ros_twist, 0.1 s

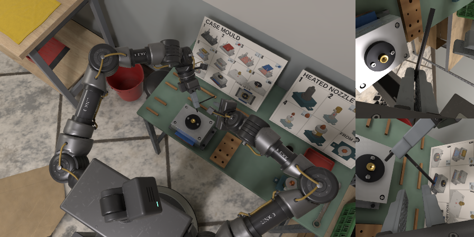R 554 -50 258, 38 57 -73, 77 23 59, 22. L 540 30 229, -40 -58 -71, -41 -58 71, 5. Base. Camera 82 -179 1347, 30 20 -93, 51 -86 -2

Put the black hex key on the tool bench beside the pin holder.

right_twist: {linear: {x: 0.025, y: 0.063, z: -0.018}, angular: {x: -0.38, y: -0.66, z: 0.73}}
right_gripper: {position: 0.022}
left_twist: {linear: {x: 0.000, y: 0.000, z: 0.000}, angular: {x: 0.00, y: 0.00, z: 0.00}}
left_gripper: {position: 0.005}
cmd_vel: {linear: {x: 0.000, y: 0.000}, angular: {z: 0.00}}
